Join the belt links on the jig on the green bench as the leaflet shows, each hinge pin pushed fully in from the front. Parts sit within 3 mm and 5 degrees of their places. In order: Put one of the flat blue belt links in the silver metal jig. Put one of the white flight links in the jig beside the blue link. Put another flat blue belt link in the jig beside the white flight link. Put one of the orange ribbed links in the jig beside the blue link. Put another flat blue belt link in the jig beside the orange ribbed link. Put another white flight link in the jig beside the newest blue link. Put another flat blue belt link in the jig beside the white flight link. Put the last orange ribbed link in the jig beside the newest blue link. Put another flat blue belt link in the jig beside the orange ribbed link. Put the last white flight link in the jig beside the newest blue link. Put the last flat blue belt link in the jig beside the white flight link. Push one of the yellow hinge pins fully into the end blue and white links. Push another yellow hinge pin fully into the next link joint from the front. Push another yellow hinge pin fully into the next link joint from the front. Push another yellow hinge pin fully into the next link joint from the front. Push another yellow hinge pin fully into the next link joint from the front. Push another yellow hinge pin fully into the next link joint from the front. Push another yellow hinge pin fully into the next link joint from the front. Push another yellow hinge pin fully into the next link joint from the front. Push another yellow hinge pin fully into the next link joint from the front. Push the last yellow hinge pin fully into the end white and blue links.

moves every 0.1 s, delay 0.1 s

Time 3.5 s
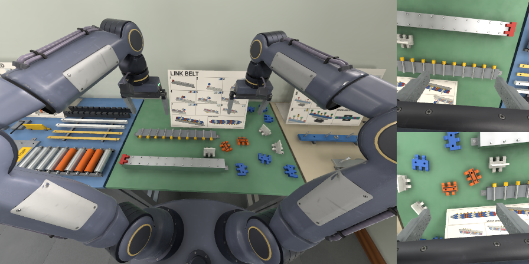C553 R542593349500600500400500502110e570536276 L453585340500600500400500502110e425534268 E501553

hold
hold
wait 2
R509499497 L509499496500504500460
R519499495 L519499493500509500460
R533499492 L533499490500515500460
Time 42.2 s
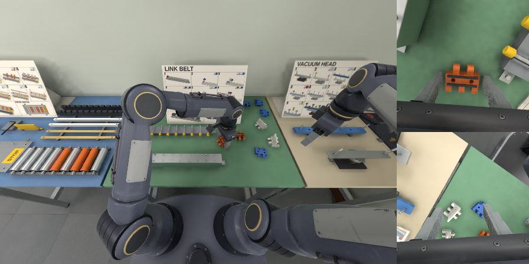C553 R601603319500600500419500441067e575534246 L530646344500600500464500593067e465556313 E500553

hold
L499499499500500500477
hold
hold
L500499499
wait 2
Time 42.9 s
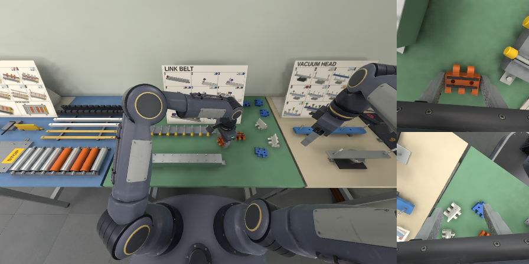C553 R601603319500600500419500441067e575534246 L531647344500600500464500593055e465556314 E500553

hold
hold
L499489499
L497478499500498499500
L490466496500491499500
L480459492500481500500
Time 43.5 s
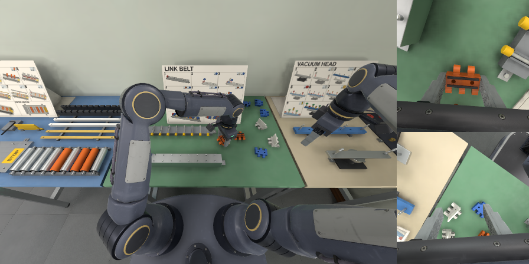C553 R601603319500600500419500441067e575534245 L530641343501600500461500592055e462553310 E500553

L469464488500470501500
L460475486500462501500
L456484484500458500500
L455491484500457500500
L456496484499457500500
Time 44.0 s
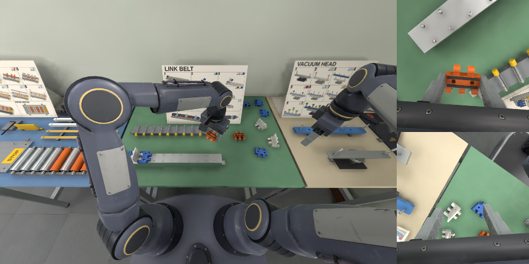C553 R601603319500600500419500441067e575534246 L511626337500600501414500551055e448540295 E500553

L457498484499457500500
L456499484500457500500
L456500484500457500500
L457500484500457501500
L457499484500457501500
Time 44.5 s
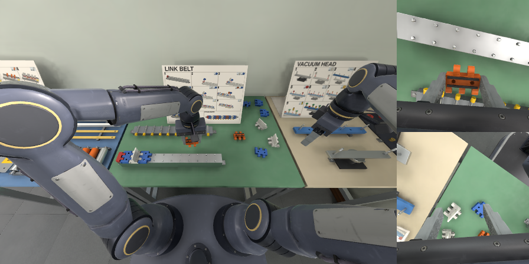C553 R601603319500600500419500441067e575534246 L488626329501600500404501473055e435534278 E500553

L456499484500457500500
L456500484500457500500
L457500484499457500500
L457500484499458500500
L459501485500460500500
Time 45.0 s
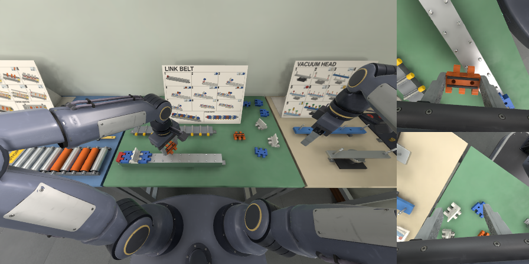C553 R601603319500600500419500441067e575534246 L465626321501600500453500412055e423534261 E500553

L465503487500465501500
L476506491500476501500
L487509495500487501500
L494506498500494500500
L498502499
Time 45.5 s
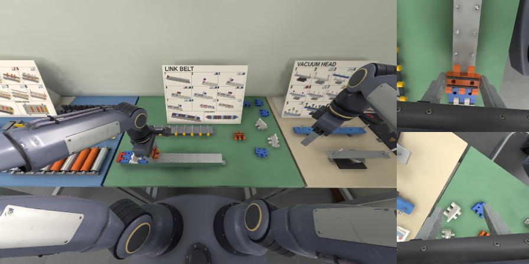C553 R601603319500600500419500441067e575534246 L451629317500600500498500400055e419535255 E500553

L500500499500500500500
hold
hold
L501500499
L501502499
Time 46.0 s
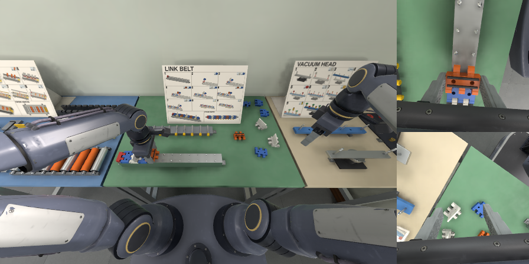C553 R601603319500600500419500441067e575534246 L451630317501600500499500400055e419535255 E500553

L501504500
L500504500500499500500
L500504499
L500504499
L500504499
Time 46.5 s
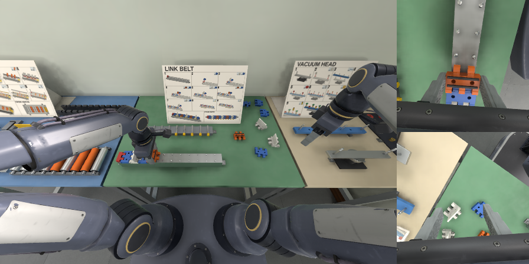C553 R601603319500600500419500441067e575534246 L452632317500600500499500400055e420534256 E500553

L499504499
L499505499
L500504499
L500502500
hold
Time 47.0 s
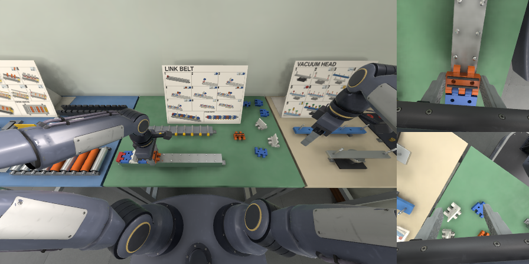C553 R601603319500600500419500441067e575534246 L451634317501600500499500400055e421534258 E500553

hold
hold
hold
L500500499
hold
hold
L500501499500500500512
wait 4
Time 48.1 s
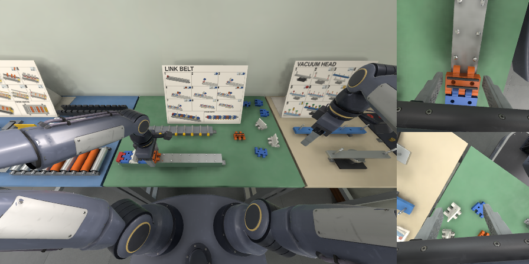C553 R601603319500600500419500441067e575534246 L452635317501600500499500400067e421534258 E500553

L500499499
R496499500500504500500 L500494499
R491499502500509500500 L500485499
R482499505501517500500 L498472500
R472500508501526500500 L494459500
R465503510500532500500 L486451500500501500500
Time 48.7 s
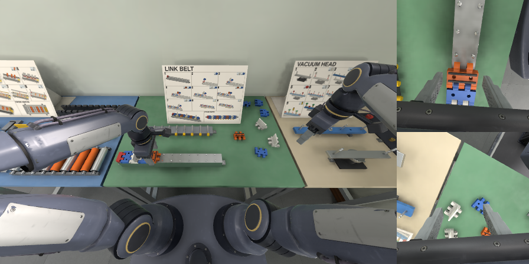C553 R596603321500600500409500458067e575534246 L451626317500600500499500400067e418535252 E500553

R462509512500536500500 L476451500
R465522512500534500500 L463458501
R471537509500527500500 L452469501499501500500
R481547506500518500500 L445481502
R488552503501511500500 L441491502500501501500
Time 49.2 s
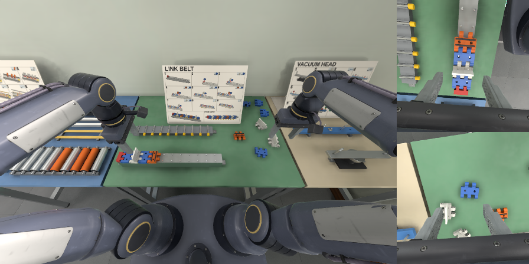C553 R578615327501600499401501513067e578535253 L433604318501600500498500400067e415537241 E500553

R493550501501507501500 L440497502500501501500
R497545500 L440499502500501501500
R499537500 L442500502500501501500
R500526499500501500500 L446501502500501501500
R500514499 L456501501500501501500
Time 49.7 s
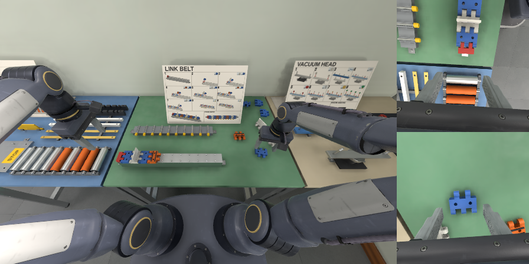C553 R576639327500600500402500521067e581536264 L402603319501600500496500400067e417536244 E500553

L469500500500501501500
L481500499
L492500499
hold
R501500499
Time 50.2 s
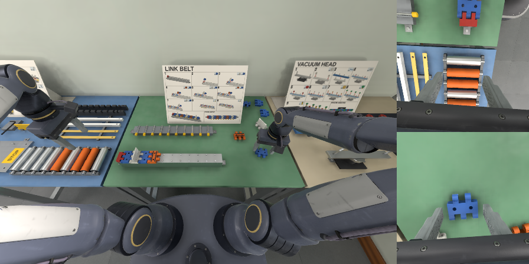C553 R576641328500600500402500522067e581537265 L390603320500600500495500400067e419535248 E500553

hold
hold
L501499499
R501500499
L501499499
hold
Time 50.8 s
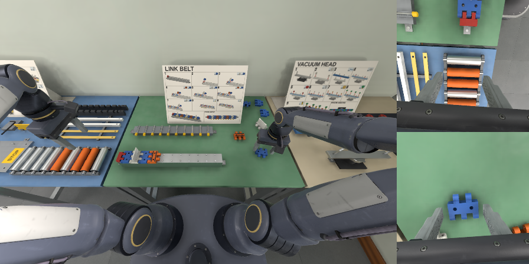C553 R576642328500600500402500522067e581537265 L390603320500600500495500400067e418535248 E500553

hold
hold
R500502499
R500504499
R500505499501499500500
R500505500
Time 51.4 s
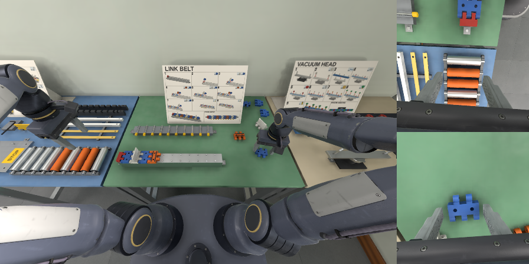C553 R576643327500600500402500521067e581537266 L390603320500600500495500400067e418535247 E500553

R500505500
R500505500
R500505499
R500505499
R500504499
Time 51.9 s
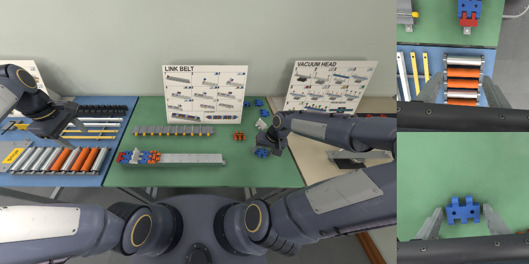C553 R576646328500600501402500521067e582537268 L390603320500600500495500400067e418535248 E500553

hold
hold
R500499499500500500477
hold
hold
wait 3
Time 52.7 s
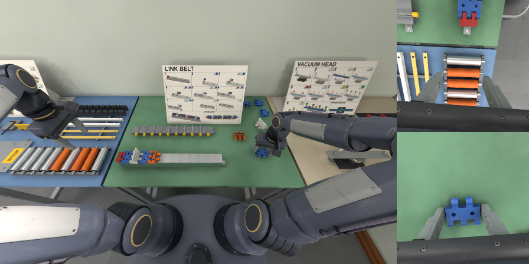C553 R576647328500600500402500521055e582537268 L390603320500600500495500400067e418535248 E500553

hold
hold
R500491499
R499480499500499500500
R491467498500496500500
R481460497500492500500
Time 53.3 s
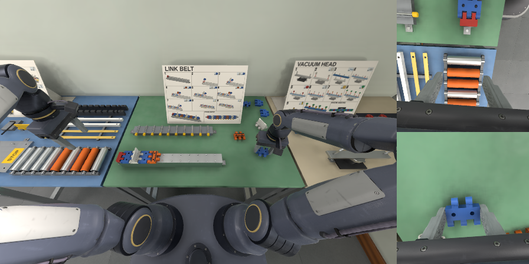C553 R575641328500600500402500520055e580536263 L390603320500600500495500400067e418535247 E500553

R467463496500485500500
R455472495500480500500
R448484494500477500500
R444492493499475500500
R443497493499475501500
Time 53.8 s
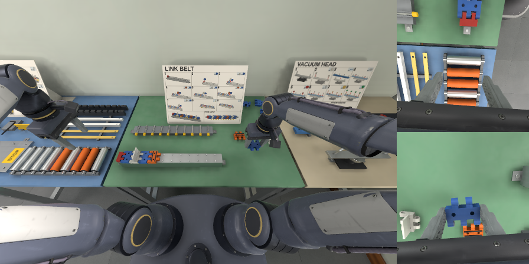C553 R550626325501600500402501482055e579535260 L390603320500600500495500400067e418535248 E500553

R442499493500475501500
R443500493500475501500
R443500493500474501500e493504535
R442500493500474501500
R444500493500475501500
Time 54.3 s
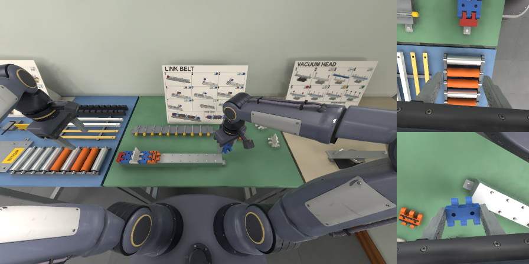C553 R522626322500600500419500442055e575537277 L390603320500600500495500400067e419535248 E500553

R444500493500475500500
R443500493500475500500
R444500493500475501500
R443499493500475501500
R444499493500475501500
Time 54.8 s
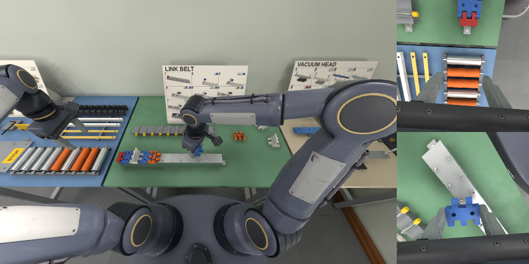C553 R491626319500600500455500411055e558542297 L390603320500600500495500400067e419535247 E500553

R445500493501475501500
R449502494501477501500
R456503494500480501500
R470506496500487501500
R484509498500492500500
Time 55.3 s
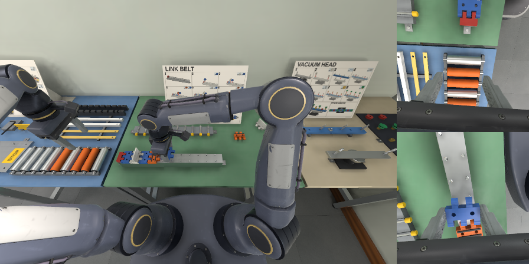C553 R464627316500600500495500400055e538549307 L390603320500600500495500400067e419535247 E500553

R495507499
hold
hold
hold
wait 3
R502499499
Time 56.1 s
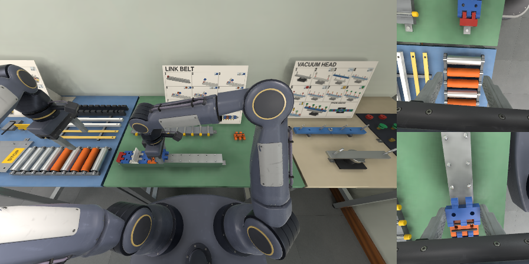C553 R461630316500600500499500400055e536550308 L390603320500600500495500400067e419535247 E500553

hold
hold
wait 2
R500501500
R500503500501500501500
R500504499
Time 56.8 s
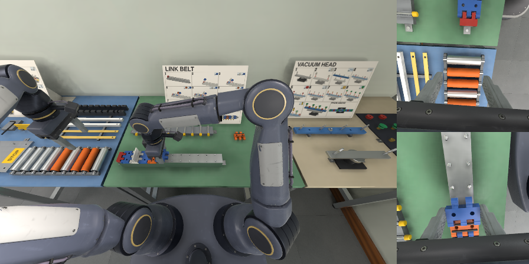C553 R461631316500600500499500400055e536550308 L390603320500600500495500400067e419535247 E500553

R501503499
R501504499
R501504499e499504505
R501504499e499504504
R501504499
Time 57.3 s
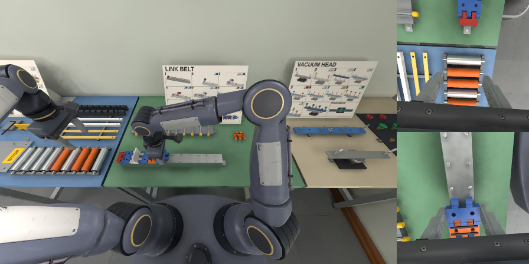C553 R461633316499600500499500400055e536552309 L390603320500600500495500400067e419535247 E500553

R501504499
R501502499
hold
R501500499
hold
hold
R501500499500500500512
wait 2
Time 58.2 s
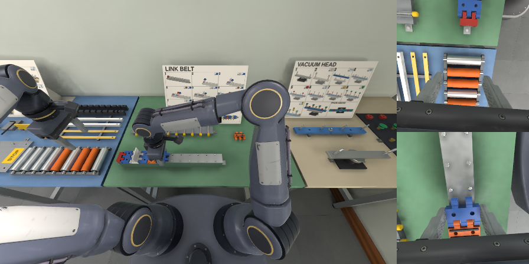C553 R461634316500600500499500400055e536552309 L390603320500600500495500400067e419535247 E500553

hold
hold
hold
R501494500
R502484500500501500500
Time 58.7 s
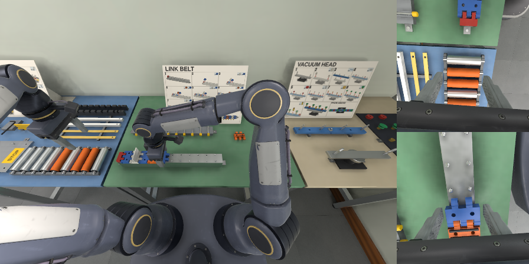C553 R461634316500600500499500400067e536552309 L390603320500600500495500400067e419535247 E500553

R513477501500509500500
R532477505500522500500
R548481509500533500500
R557488511500539500500
R560494511500541500500
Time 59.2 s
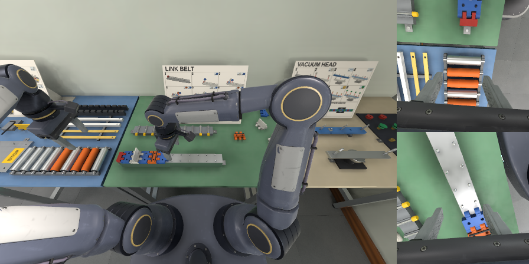C553 R479624320500600501456500410067e552543299 L390603320500600500495500400067e419535247 E500553

R560497511500541500500
R560499511500541500500
R560499512500542500500
R560499512499542500500
R560499511499541500500
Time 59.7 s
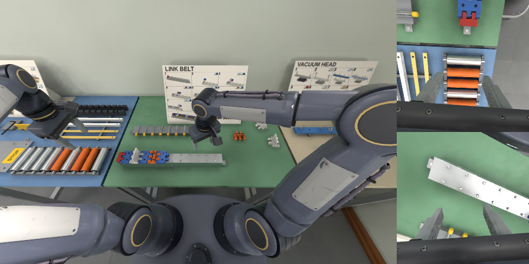C553 R511623326499600500405499468067e570537281 L390603320500600500495500400067e419535248 E500553

R560500511500541499500
R560500511500541499500
R561500511500542499500
R559499511500541500500
R560499512500542500500
